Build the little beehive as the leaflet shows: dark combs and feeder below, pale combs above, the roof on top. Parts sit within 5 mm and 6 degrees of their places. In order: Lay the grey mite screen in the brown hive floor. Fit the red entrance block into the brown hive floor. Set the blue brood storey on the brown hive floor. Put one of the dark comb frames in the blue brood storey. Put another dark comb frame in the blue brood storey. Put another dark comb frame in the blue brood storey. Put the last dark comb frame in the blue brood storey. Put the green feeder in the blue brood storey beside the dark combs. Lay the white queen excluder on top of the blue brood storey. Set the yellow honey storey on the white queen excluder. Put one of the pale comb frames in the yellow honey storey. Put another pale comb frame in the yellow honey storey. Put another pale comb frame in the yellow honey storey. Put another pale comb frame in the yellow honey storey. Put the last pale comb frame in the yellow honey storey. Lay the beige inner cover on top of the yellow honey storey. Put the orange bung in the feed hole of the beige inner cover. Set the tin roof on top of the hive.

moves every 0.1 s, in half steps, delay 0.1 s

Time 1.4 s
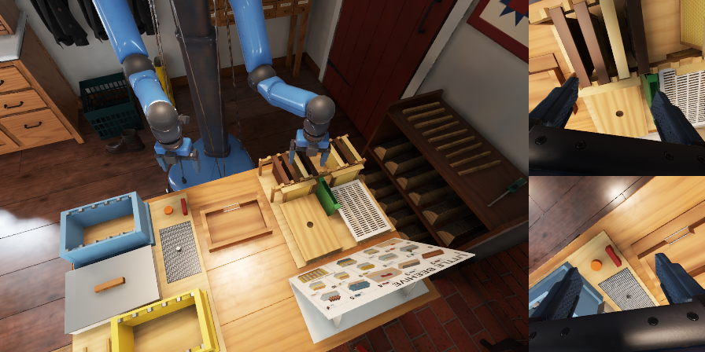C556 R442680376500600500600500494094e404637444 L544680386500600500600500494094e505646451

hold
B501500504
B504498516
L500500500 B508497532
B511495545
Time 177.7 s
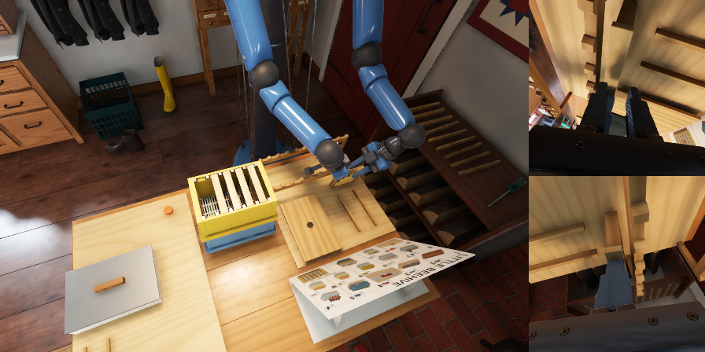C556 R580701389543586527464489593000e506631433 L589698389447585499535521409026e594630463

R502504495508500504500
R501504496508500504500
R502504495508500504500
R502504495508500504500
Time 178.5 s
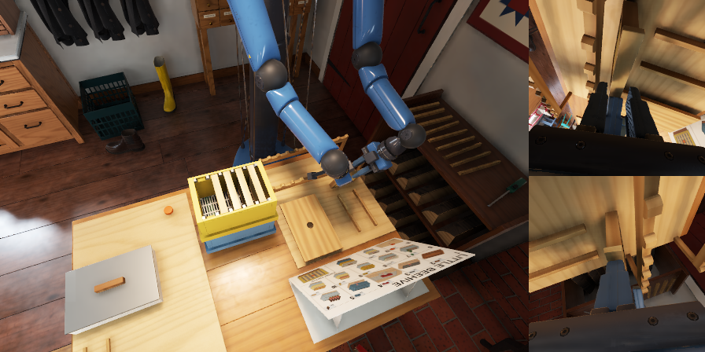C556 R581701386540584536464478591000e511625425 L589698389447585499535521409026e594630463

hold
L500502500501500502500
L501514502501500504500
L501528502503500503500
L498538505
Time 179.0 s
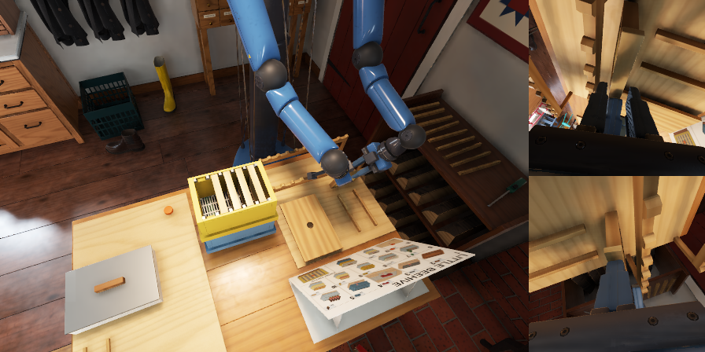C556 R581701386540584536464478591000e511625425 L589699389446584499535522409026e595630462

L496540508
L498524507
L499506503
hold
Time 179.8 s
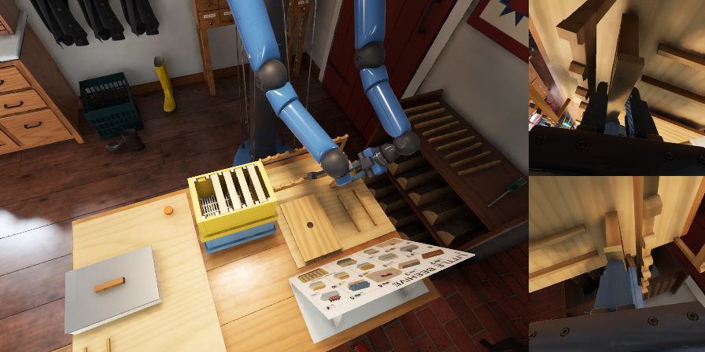C556 R581701386540584536464478591000e511625425 L588706391446584500535523409026e595628461

R498500501
R489482493
R482462485
R480450486501502502500
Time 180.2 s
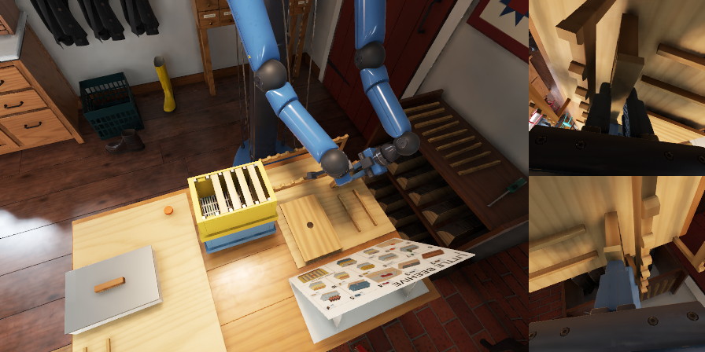C556 R581700386540585536465478591000e511625425 L588706391445584500535523409019e595628461

R476450493501504502500
R456464507498514505500
R435476519495526510500 L500496500
R421486528495532510500 L501478496
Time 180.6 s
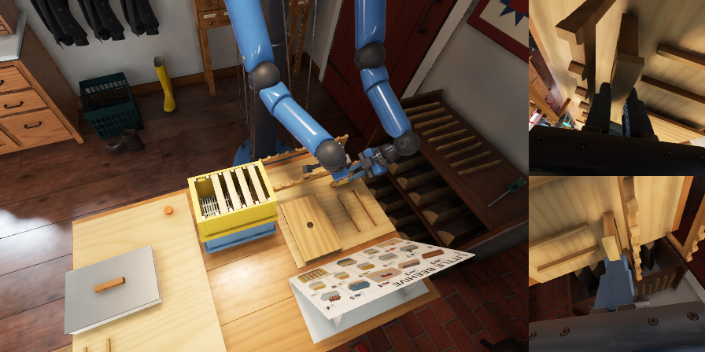C556 R574690384540586533470478593000e504630430 L589706391445584501535523409019e595628460

R413492529496534512500 L501456491
R409494530494534513500 L502442487500498500500
R409494530494536513500 L498434484500494500500
R409496530494536513500 L486434473499482498500
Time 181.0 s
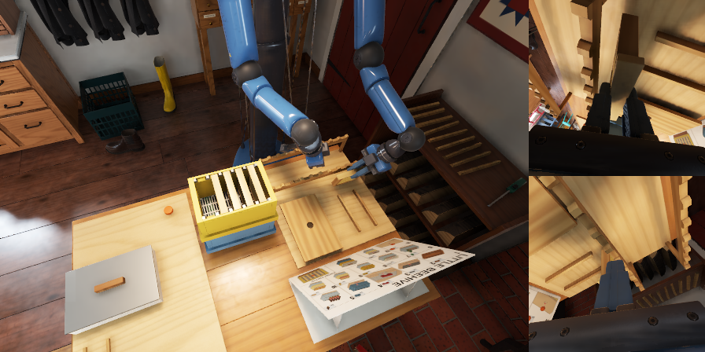C556 R555687390539590518497481598000e491639447 L589698389446584500536523409019e595629462

R410496528494534513500 L474440463499472496500
R410496528495534515500 L470446458498468494500
R408496528495536515500 L469450456496466495500
R406496529494536513500 L469454456497464497500
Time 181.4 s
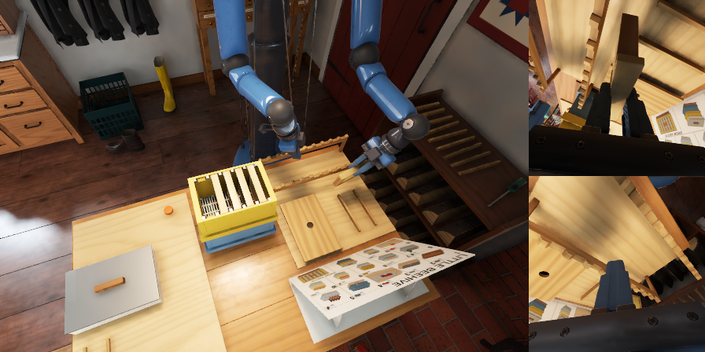C556 R535686397533594504525487596000e480641465 L584685381450586489553520417019e591631464

R406496529494536513500 L469454456499464496500
R408500528494536513500 L469452456498466494500
R415504528494534513500 L472452457496466495500
R433514522496526512500 L473452459496466495500
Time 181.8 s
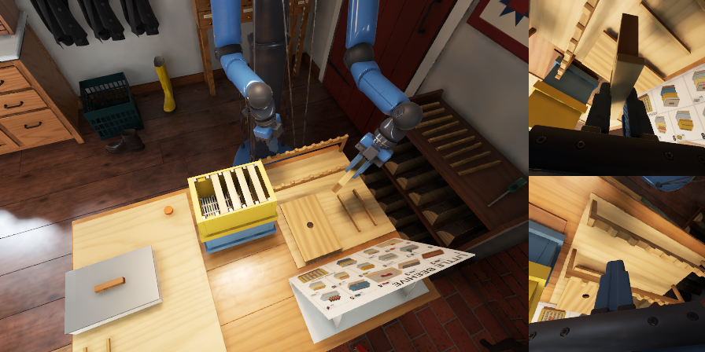C556 R515685403523597492551495586000e473640482 L577674371458587475574517434019e587631464

R454524514496516508500 L472452463498466494500
R477518506498508505500 L473452471498464494500
L474452482496466495500
R500500500500500500500 L474454492496466495500
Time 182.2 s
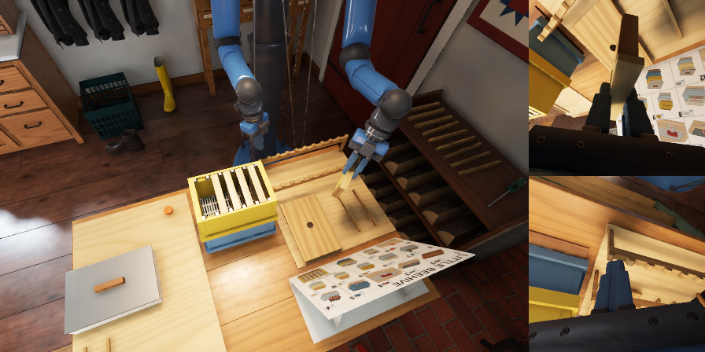C556 R504688407516598487563500578000e471638491 L571663363470588463589512457019e583631462

L473454503498466494500
L474452511498466494500
L475450513496464495500
L475452513498464494500
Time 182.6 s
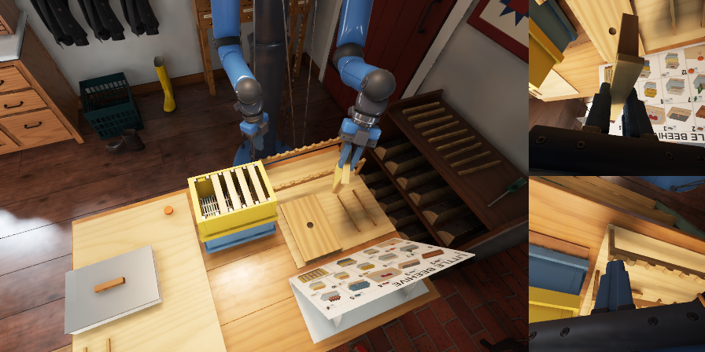C556 R504688407516598487563500578000e471638491 L565653363485588455598507481019e578631463

L474452516499466496500
L476452515499466496500
L476454515498466494500
L476460515498468494500
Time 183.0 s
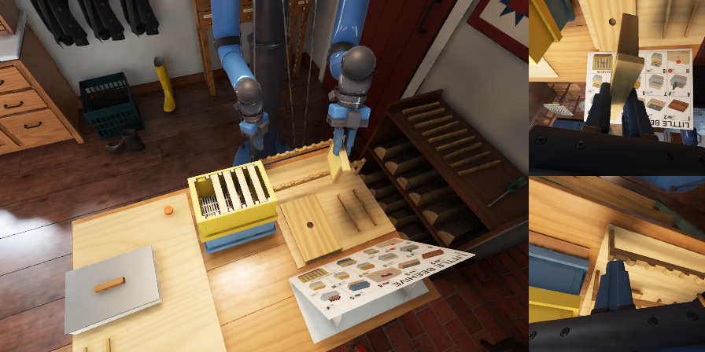C556 R504688407516598487563500578000e471638491 L560642367501587451600504509019e572631463

L478468514498470494500
L484488510499478496500
L491504505499486498500
L497506503
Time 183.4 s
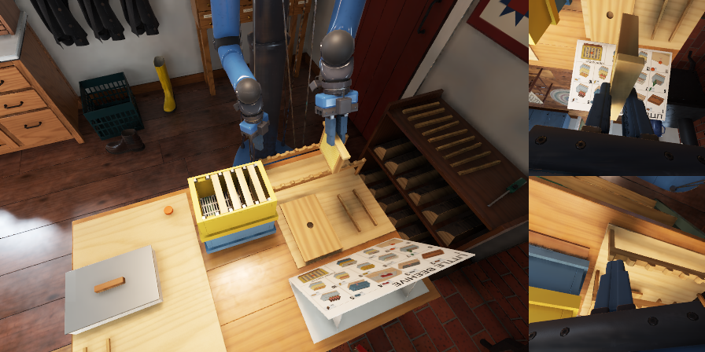C556 R504688407516598487563500578000e471638491 L555636369515586452595500530019e566629461

hold
hold
L500500500
hold
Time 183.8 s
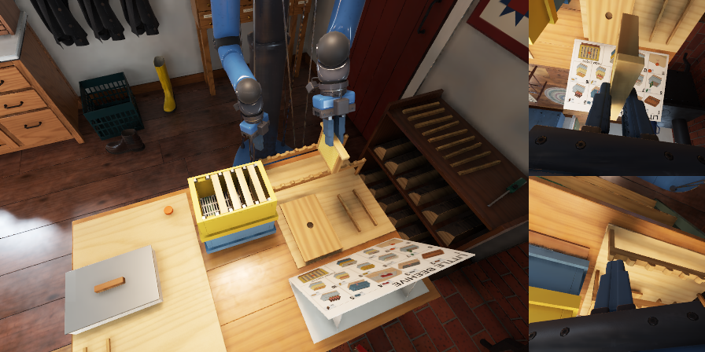C556 R504688407516598487563500578000e471638491 L555636370517586452595500533019e566629462

B500497499
B500491499
B499484500
B498478500
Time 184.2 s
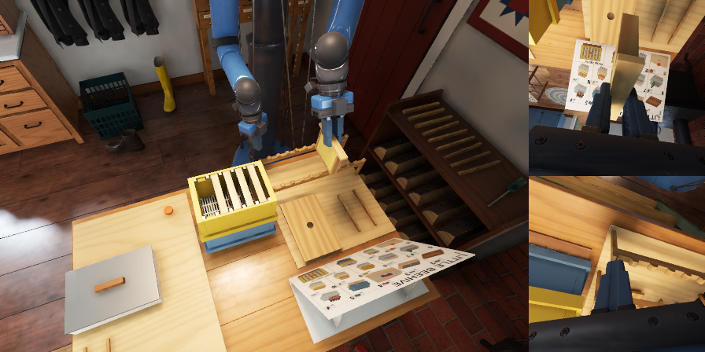C556 R502688406516598487563500578000e470638490 L553636369516586452595500532019e564629461

B498472500
B498466500
B498461500
B497457500
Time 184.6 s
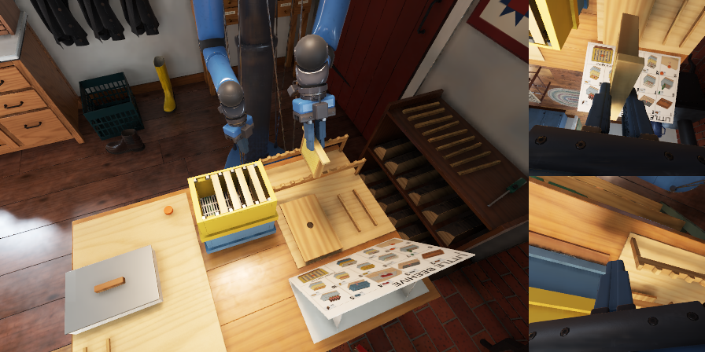C556 R489688402516598487563500578000e458638487 L539636365516586452595500532019e552629457

B497454500
B497452500
B497450499
B496448499
